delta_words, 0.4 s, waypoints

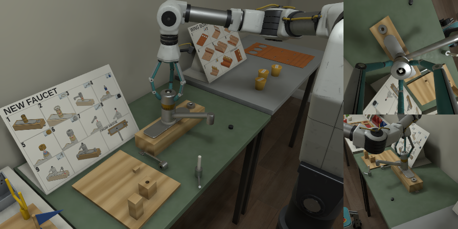R -12 536 922, -2 100 -2, -18 -2 -98, 52, tips 0 -31 198, 27 17 199, -29 17 199. Base. Camera 718, 0 56 83, 100 0 0

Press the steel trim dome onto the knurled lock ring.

R down 17 tipaway 0 close 15t500528492i462477485m540474483 B500500500
